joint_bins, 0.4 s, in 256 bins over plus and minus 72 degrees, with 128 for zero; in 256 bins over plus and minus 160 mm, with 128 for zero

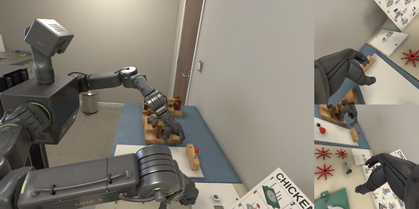R joints 119 71 -108 78 118 -70 -36, 540 -421 1072, 0 0 -100, 76 65 0, 66, tips 13 0 104, 20 78 105, 5 78 105, -8 33 56, -17 32 50. L joints 104 5 -99 77 72 -69 68, 589 -88 1015, -1 0 -100, -99 17 1, 42, tips 13 -12 105, 20 -66 105, 5 -66 106, -8 -34 55, -18 -33 50. Torso joints 680. Base. Camera 443 -716 1469, 9 91 -41, 99 -6 10

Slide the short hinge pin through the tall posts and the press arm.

128 128 128 128 128 128 128 210 128 128 128 128 128 128 128 128 128 128 128 128 128 128 128 124 135 129 135 115 137 150 119 128 126 128 128 129 128 128 129 128 128 128 129 128 128 128 128 128 128 128
